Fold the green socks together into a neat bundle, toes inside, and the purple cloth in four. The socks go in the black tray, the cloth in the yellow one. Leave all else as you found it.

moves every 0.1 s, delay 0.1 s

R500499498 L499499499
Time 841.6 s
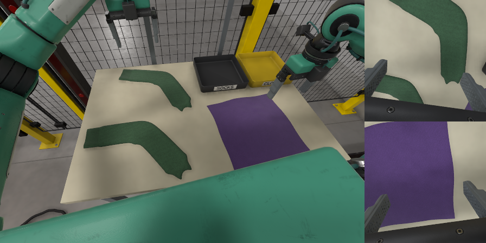C557 R585596334500600500597500523110e654561276 L464574371500600500597500523110e403557312 E486556

R500497499 L499497499
R500492499e499498502 L500492498e501493501
R499485499e499488502 L500485498e501485500
R499478498e500480501 L499478498e501479500
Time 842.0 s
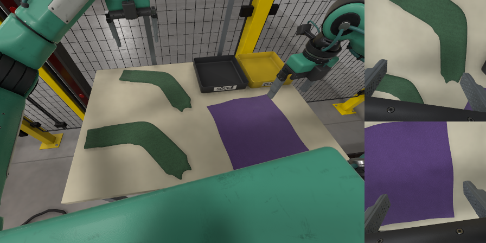C557 R585596334500600500597500523110e654562276 L465574371500600500597500523110e403558312 E486556

R499473498e499481502 L498473498e502475501
R500469498e498484504 L499469499e503473501
R500472499e498485504 L500472499e503474501
R500475499e499483503 L500475499e502476501
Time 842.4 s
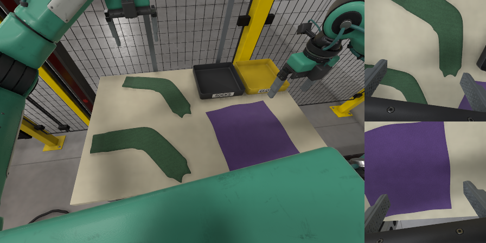C557 R584595334500600500597500523110e654563276 L465572371500600500597500523110e404558312 E486556

R500476498e499481502 L499476499e501477500
R500476498e499482502 L499476498e501477500
R500477498e499482502 L499477498e501478500
R499479498e499482502 L499479498e501480501
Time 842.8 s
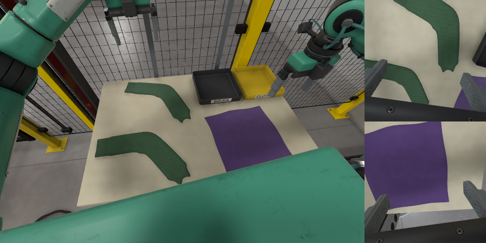C557 R585594334500600500597500523110e654563277 L465572371500600500597500523110e404557312 E486556

R499479499e499481502 L499479499e501480501
R500481499e500478500 L499481499e501480500
R500486498e501479499 L499486499e500485500
R500492498e499490500 L499493498
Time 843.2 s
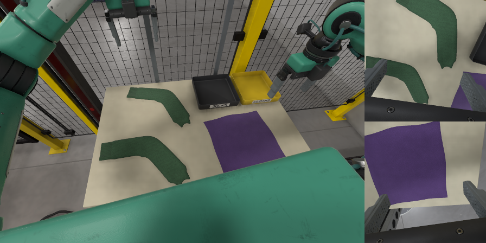C557 R585596334501600500597500523110e654562276 L464573371500600500597500523110e403558312 E486556

Re499501502
hold
hold
hold
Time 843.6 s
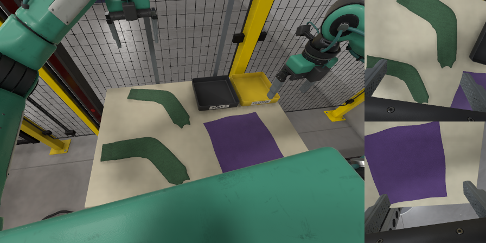C557 R585596334500600500597500523110e654560276 L464574371500600500597500523110e403557312 E486556

hold
B499492495
B496478485
B494464477
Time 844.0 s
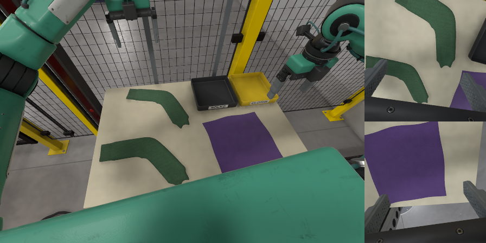C557 R585596334501600500597499523110e655560276 L465574371501600500597499523110e404557311 E486556

R508502498 B492457473
B493459474
B495471481
B498487490
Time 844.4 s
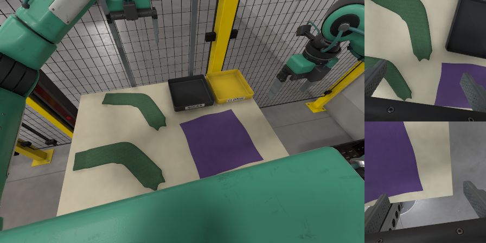C557 R584597334500600500597500523110e650560276 L464573371499600500597501523110e398557311 E486556

hold
hold
hold
hold
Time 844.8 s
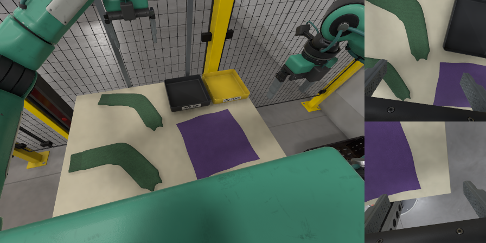C557 R584596334501600500597499523110e656562276 L464574371501600500597499523110e404558311 E486556

hold
hold
hold
hold
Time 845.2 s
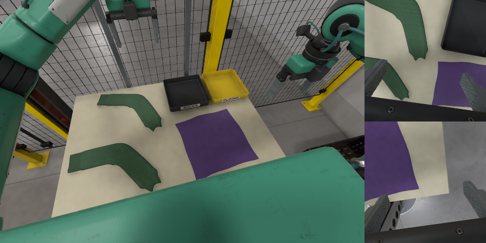C557 R584596334500600500597500523110e654560275 L464574371500600500597500523110e403557312 E486556

hold
E502500
E517503
E539507
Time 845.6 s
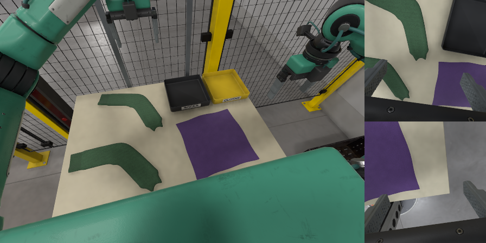C557 R585596333500600500598500522110e654560275 L465574371500600500598500522110e404557312 E486556

E556510
E553510
hold
hold
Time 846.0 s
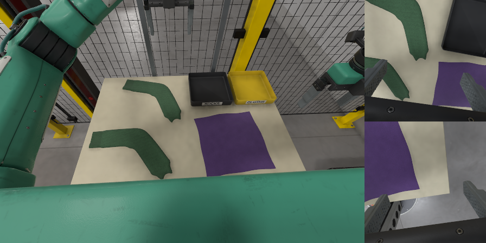C559 R605595314500600500600500502110e661559243 L495573376500600500600500502110e423557330 E498558

hold
hold
hold
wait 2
R499513498500503500497 L492505502500501500497e493498499
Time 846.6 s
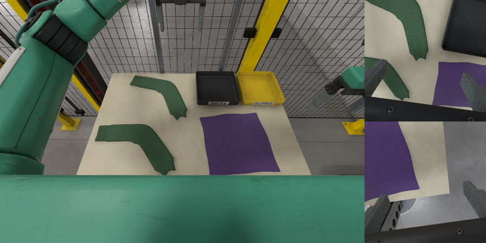C559 R607595311500600500600500499110e661559237 L500573376500600500600500499110e426556333 E500558

R499529499500506500491 L486512505500501500491e485494498
R499541499500509500500 L478519508500501500500e477494496
R498548500501511500494 L474523510500502499494e474494495
R496553500501513500500 L472526511500503499500e473492494
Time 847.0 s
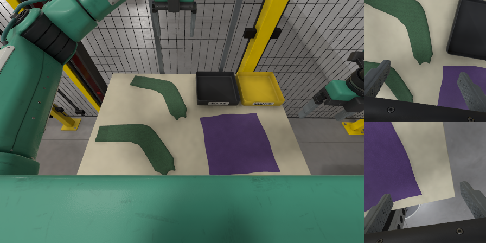C559 R607609311500600499599500489095e661555235 L494579379500600500600500497095e420555332 E500558

R492551502501513500493 L472525512500503500494e477496494
R482546505500514500500 L472526512500502500500e481507495
R471539509500515500494 L472527512500502500493e483515495
R460528513501515500500 L472528512500503500500e485516496
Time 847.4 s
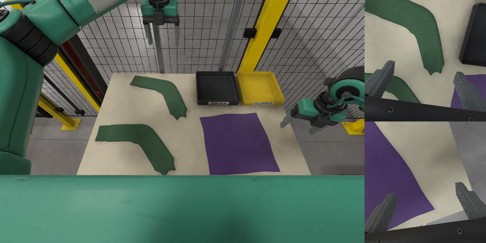C559 R602631312500600499595500469082e661567239 L482591385500600500600500493082e409554330 E500558

R452515516501513500494 L471526512500503500494e487514496
R448506516500512500500e467561547 L471526511e487513495
R447502516500512500495e469539551 L471527511500502500494e488513495
R448500516501512500500e471518553 L472527512500503500500
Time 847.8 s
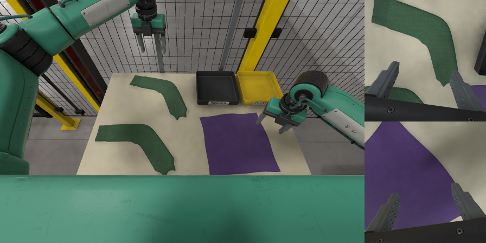C559 R582637319500600500587500450071e650598254 L471602390500600500599500489070e403560327 E500558

R448500517501512500494e473507554 L472527512500503500494
R449500516500511500500e472500553 L472527511501503499500
R448499516500511500495e471495553 L471526511501502499494
R447499516500512500500e469491552 L471526511500502500500
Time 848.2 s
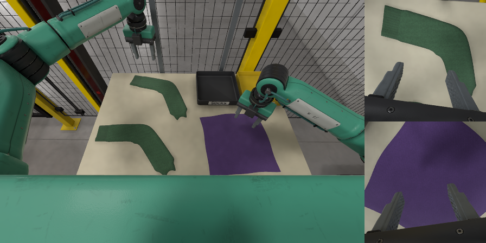C559 R560638327500600500577500436060e639602277 L459615396501600500599499485058e398565325 E500558

R448500516500512501494e467489548 L472527511500503500494
R449500517501511501500e462494543 L473526511500503500500
R449500516501511501495e460494540 L474526511500502500494
R448500516500512501500e456499536 L475526511501502500500
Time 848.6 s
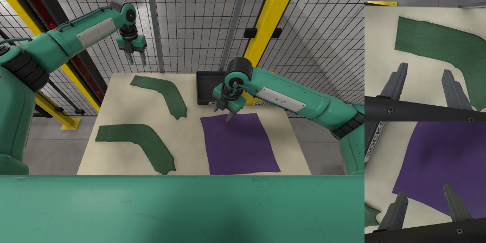C559 R538638335500600501565500424049e625599297 L447626401501600499598499481046e395570323 E500558

R448500516500512501494e454499533 L478527509501502500496
R448501516501512501500e452500529 L482525507501502500500
R450502516501511500496 L487523504500502500497
R455507514501511500500 L491522503
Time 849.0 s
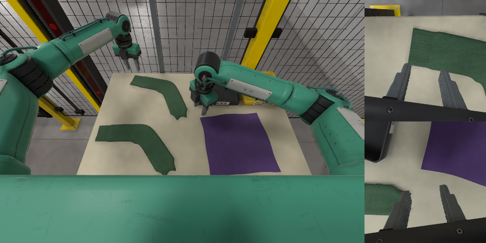C559 R516639342500600501550501413039e606598312 L439638405502600500598498478039e395575322 E500558

R464513512501510501497 L493522502500501500497
R475521508500508501500 L495523502
R485527505500506501500 L495522502501502501500
R490527503501505501500 L496519501
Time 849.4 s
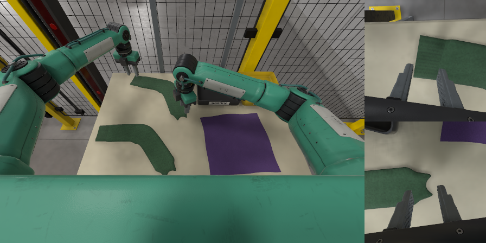C559 R502646347500600500538500408036e590601317 L436648407502600499597498477036e397579322 E500558

R493522502501504501500 L497514500
R496513500 L499507499500500500500
R500504500501501500497 L500502499500500500497
R501499499501501500497
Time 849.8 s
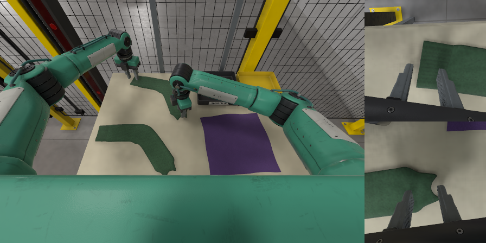C559 R499654348500600501534501406036e587605316 L435654407501600499597499475036e399583322 E500558

hold
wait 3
L501498498
R502498498 L502497497
hold
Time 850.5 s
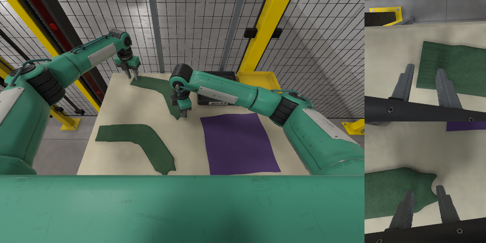C559 R499654348500600502533502406033e587605316 L435654407501600500597499475033e399583322 E500558

hold
hold
R500500499
R496503499 L500502500
R492507498499501500500 L500507502500499499500
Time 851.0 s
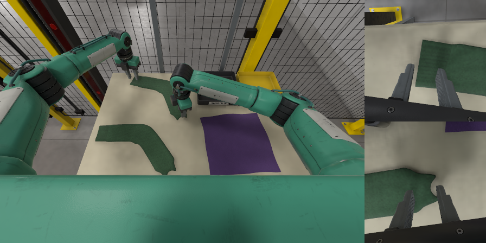C559 R500654348500600502533502406033e587605316 L435653407501600500597499475033e398583322 E500558

R494509499 L501510501
R497509499 L501510500
R500507499 L501506499
R501504499 L500503498
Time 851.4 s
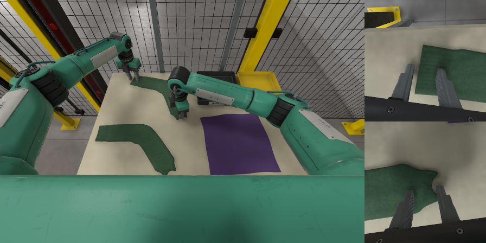C559 R497658347500600501532501405033e585607316 L435658408502600499597498476033e401585322 E500558

R501502500 L500503498
R501502500 L500502498
R501502499
R501502499
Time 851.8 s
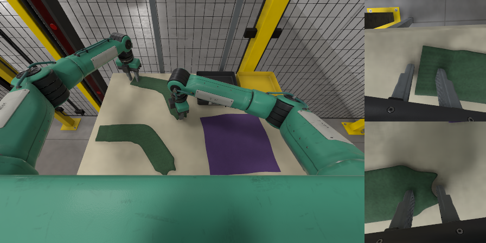C559 R497659348500600501532501405033e585607316 L435658408502600500597498476033e401585322 E500558

R500502499
R500502499500501500500
R501502499
R501502499500500500492 L500502498500500501493
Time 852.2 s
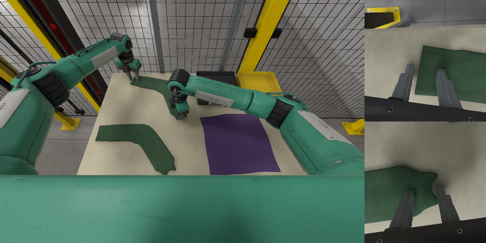C559 R497659348500600501532501405033e585608316 L435658408502600500597498476033e401585323 E500558

hold
R501501499500500500491 L500502498500500500485
L499502498500500499500
R501502499500500500493 L499502499500500499493
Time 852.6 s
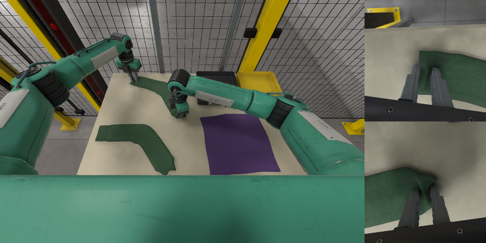C559 R497659348499600502532502405016e585608316 L435658408502600500597498476017e401585322 E500558

R501502499501500500500
R501502498501500501495 L499502498499500500495
R501502498501500501495 L499502498499500499495
hold
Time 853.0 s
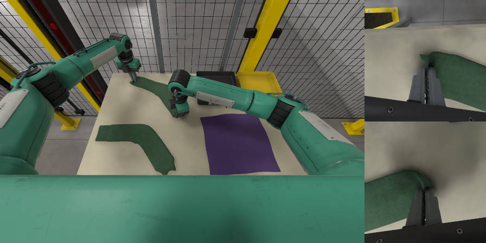C559 R497659348499600503532504405002e586608316 L435658408504600499597496476003e401585322 E500558

hold
hold
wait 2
R500490496499499499500 L499490494500499501500
R500476492499498499500 L498476488500498501500
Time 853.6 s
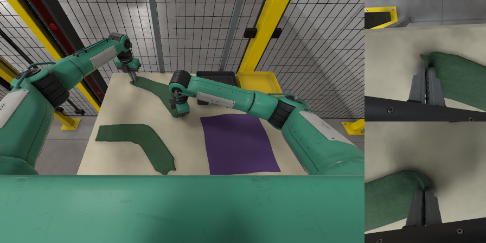C559 R497659348498600504532505405002e586608315 L435658408505600499597495476003e400585322 E500558

R498462488500497500500 L497462483500497501500
R499456483500496500500 L496455478500496500500
R499457479499495499500 L495455471500496500500e469482487
R498463475499495499500e500473512 L494461464500496501500e466483484
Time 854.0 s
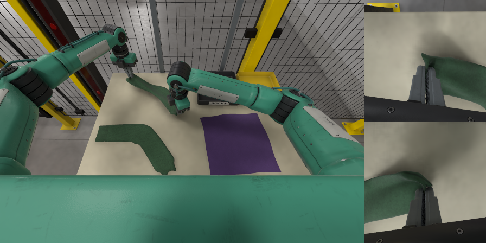C559 R497646343498600504536504407002e587602318 L434644402504600500598496480003e390580318 E500558

R497470472499496499500e502464515 L493469458499497501500
R498476471499497499500e501469512 L492475454499497500500
R498481469499497500500e500473509 L491478452499496500500
R497485467499497500500e498479507 L491481450499496501500
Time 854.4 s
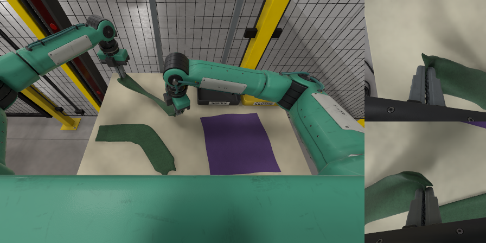C559 R495632332499600503541503409002e587590323 L430631385503600500599497485003e374574309 E500558

R498489466499497499500 L491487449499497501500
R498494465499496499500 L491494448500497501500
R497499466499496500500e493491504 L491499448499496501500
R497503466499497500500e493488505 L491503448499496501500
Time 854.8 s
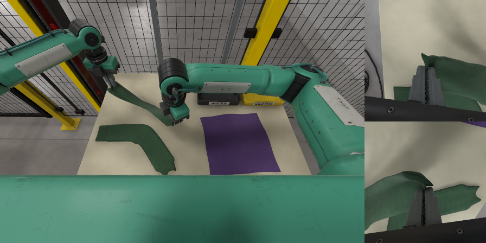C559 R494628318500600502546502411002e585585325 L426626364502600500599498490003e361572296 E500558

R497507467499497500500 L490507448499497500500
R496511467499497500500 L489511449499497500500
R493521467499496499500 L489521455500496501500
R490531468499496499500 L488531462500496501500
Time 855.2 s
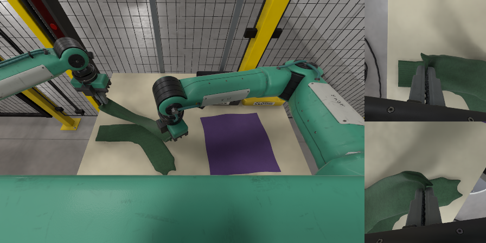C559 R492630304500600501550501413002e582584327 L421629343501600500600499495003e351572281 E500558

R489537471499496500500 L489536470499497501500
R490537476499496500500 L490536475499497500500
R493533481500497500500 L492532480500498500500
R494529484500497500500 L493529483500498501500e496501490
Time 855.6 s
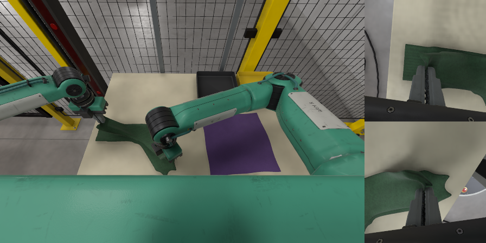C559 R487645293501600499555499417002e574593325 L416643330500600500600500500002e346574271 E500558

R496525487 L495524487
R498520491 L497518491
R499511494 L498510495
R501502497500500501512 L498503498500500500512
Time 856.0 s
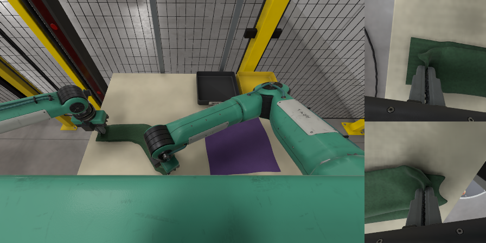C559 R485657287501600499557499418002e570600323 L413655324499600500600501502002e345575267 E500558

R503499497 L498500499
R503499496501500500520 L495498499500500500507
R503498496502500501500 L486495499
R502496496503500502515 L478491499501500500517
